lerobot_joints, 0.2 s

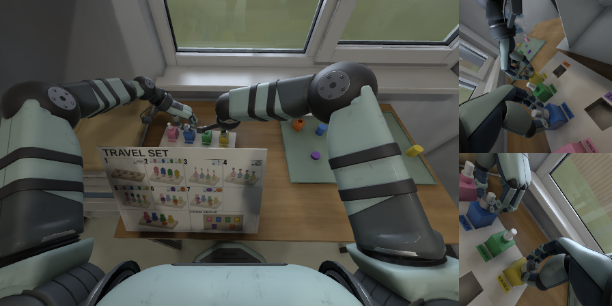R joints 114 -5 49 84 47 10 -3, 572 23 854, 0 0 -100, 100 6 0, 19, tips 12 22 105, 21 53 106, 5 54 105, -8 34 48. L joints 110 20 18 63 -22 -50 -81, 589 165 855, 1 -1 -100, -6 100 -1, 19, tips 14 -22 104, 20 -54 106, 5 -54 106, -8 -34 48. Torso joints 679. Base. Head 0 57. Camera 126 3 1399, 54 0 -84, 0 -100 0
{"right_j1.pos": 113.7, "right_j2.pos": -4.6, "right_j3.pos": 48.8, "right_j4.pos": 84.1, "right_j5.pos": 46.8, "right_j6.pos": 9.6, "right_j7.pos": -2.6, "right_grip.pos": 24, "right_thumb_x.pos": 12.1, "right_thumb_y.pos": 21.8, "right_thumb_z.pos": 104.6, "right_index_x.pos": 20.9, "right_index_y.pos": 53.0, "right_index_z.pos": 106.2, "right_middle_x.pos": 5.2, "right_middle_y.pos": 54.5, "right_middle_z.pos": 105.1, "right_ring_x.pos": -8.2, "right_ring_y.pos": 34.4, "right_ring_z.pos": 48.4, "left_j1.pos": 110.2, "left_j2.pos": 19.8, "left_j3.pos": 17.7, "left_j4.pos": 63.4, "left_j5.pos": -22.0, "left_j6.pos": -50.1, "left_j7.pos": -81.4, "left_grip.pos": 24, "left_thumb_x.pos": 13.6, "left_thumb_y.pos": -21.9, "left_thumb_z.pos": 104.4, "left_index_x.pos": 19.9, "left_index_y.pos": -53.8, "left_index_z.pos": 105.7, "left_middle_x.pos": 4.5, "left_middle_y.pos": -53.8, "left_middle_z.pos": 105.8, "left_ring_x.pos": -8.2, "left_ring_y.pos": -33.6, "left_ring_z.pos": 48.2, "t1.pos": 679.4, "forward.pos": 0.0, "left.pos": 0.0, "turn_left.pos": 0.0, "pan.pos": 0.0, "tilt.pos": 57.3}

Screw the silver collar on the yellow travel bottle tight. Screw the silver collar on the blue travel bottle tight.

{"right_j1.pos": 113.8, "right_j2.pos": -4.5, "right_j3.pos": 48.6, "right_j4.pos": 84.1, "right_j5.pos": 46.5, "right_j6.pos": 9.4, "right_j7.pos": -3.0, "right_grip.pos": 26, "right_thumb_x.pos": 12.2, "right_thumb_y.pos": 21.5, "right_thumb_z.pos": 104.4, "right_index_x.pos": 20.3, "right_index_y.pos": 53.2, "right_index_z.pos": 106.0, "right_middle_x.pos": 6.0, "right_middle_y.pos": 55.1, "right_middle_z.pos": 104.8, "right_ring_x.pos": -8.3, "right_ring_y.pos": 33.9, "right_ring_z.pos": 49.1, "left_j1.pos": 110.2, "left_j2.pos": 19.8, "left_j3.pos": 17.7, "left_j4.pos": 63.6, "left_j5.pos": -21.8, "left_j6.pos": -50.0, "left_j7.pos": -81.2, "left_grip.pos": 25, "left_thumb_x.pos": 13.9, "left_thumb_y.pos": -22.1, "left_thumb_z.pos": 104.2, "left_index_x.pos": 19.8, "left_index_y.pos": -54.1, "left_index_z.pos": 105.5, "left_middle_x.pos": 4.5, "left_middle_y.pos": -54.3, "left_middle_z.pos": 105.7, "left_ring_x.pos": -8.2, "left_ring_y.pos": -34.1, "left_ring_z.pos": 48.1, "t1.pos": 679.3, "forward.pos": 0.0, "left.pos": 0.0, "turn_left.pos": 0.0, "pan.pos": -0.1, "tilt.pos": 57.3}
